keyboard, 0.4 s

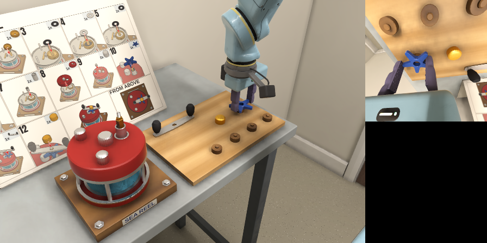R 122 410 620, 0 100 0, -75 0 -66, 46. Camera 449, -1 59 81, 100 1 0

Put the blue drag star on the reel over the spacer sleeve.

> r7 x10
